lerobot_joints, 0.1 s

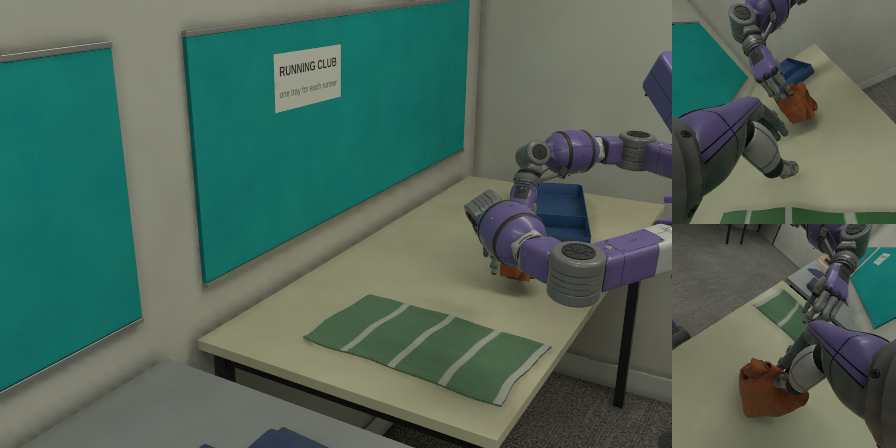R joints 126 25 -91 82 121 -65 -51, 524 24 139, 0 0 -100, -20 98 0, 3, tips 14 31 124, 22 49 125, 4 49 127, -12 47 122. L joints 110 71 -73 106 118 -57 -42, 499 207 148, 7 -18 -98, -36 91 -19, 45, tips 15 -17 124, 21 -76 126, 4 -77 125, -12 -77 122. Torso joints 345. Base. Camera -242 1672 823, 60 -72 -34, -77 -64 -2
{"right_j1.pos": 125.9, "right_j2.pos": 25.3, "right_j3.pos": -91.0, "right_j4.pos": 81.7, "right_j5.pos": 121.1, "right_j6.pos": -65.4, "right_j7.pos": -51.0, "right_grip.pos": 4, "right_thumb_x.pos": 14.1, "right_thumb_y.pos": 30.5, "right_thumb_z.pos": 124.4, "right_index_x.pos": 21.6, "right_index_y.pos": 48.5, "right_index_z.pos": 125.1, "right_middle_x.pos": 3.5, "right_middle_y.pos": 49.3, "right_middle_z.pos": 126.5, "right_ring_x.pos": -12.2, "right_ring_y.pos": 47.2, "right_ring_z.pos": 122.2, "left_j1.pos": 109.8, "left_j2.pos": 71.0, "left_j3.pos": -73.0, "left_j4.pos": 105.6, "left_j5.pos": 117.8, "left_j6.pos": -57.4, "left_j7.pos": -42.3, "left_grip.pos": 46, "left_thumb_x.pos": 15.2, "left_thumb_y.pos": -16.9, "left_thumb_z.pos": 124.5, "left_index_x.pos": 20.8, "left_index_y.pos": -76.2, "left_index_z.pos": 125.6, "left_middle_x.pos": 3.9, "left_middle_y.pos": -76.7, "left_middle_z.pos": 125.4, "left_ring_x.pos": -12.5, "left_ring_y.pos": -76.8, "left_ring_z.pos": 121.6, "t1.pos": 344.9, "forward.pos": 0.0, "left.pos": 0.0, "turn_left.pos": 0.0}

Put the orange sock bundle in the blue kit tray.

{"right_j1.pos": 129.4, "right_j2.pos": 29.8, "right_j3.pos": -89.5, "right_j4.pos": 82.3, "right_j5.pos": 121.3, "right_j6.pos": -67.7, "right_j7.pos": -45.5, "right_grip.pos": 0, "right_thumb_x.pos": 20.2, "right_thumb_y.pos": 73.8, "right_thumb_z.pos": 102.8, "right_index_x.pos": 18.1, "right_index_y.pos": 24.2, "right_index_z.pos": 111.9, "right_middle_x.pos": 5.0, "right_middle_y.pos": 34.9, "right_middle_z.pos": 118.2, "right_ring_x.pos": -12.1, "right_ring_y.pos": 47.1, "right_ring_z.pos": 121.6, "left_j1.pos": 109.9, "left_j2.pos": 70.9, "left_j3.pos": -73.0, "left_j4.pos": 105.6, "left_j5.pos": 117.7, "left_j6.pos": -57.4, "left_j7.pos": -42.2, "left_grip.pos": 46, "left_thumb_x.pos": 15.2, "left_thumb_y.pos": -17.1, "left_thumb_z.pos": 124.5, "left_index_x.pos": 20.9, "left_index_y.pos": -76.7, "left_index_z.pos": 125.8, "left_middle_x.pos": 3.8, "left_middle_y.pos": -76.9, "left_middle_z.pos": 125.4, "left_ring_x.pos": -12.3, "left_ring_y.pos": -77.3, "left_ring_z.pos": 121.8, "t1.pos": 344.9, "forward.pos": 0.0, "left.pos": 0.0, "turn_left.pos": 0.0}
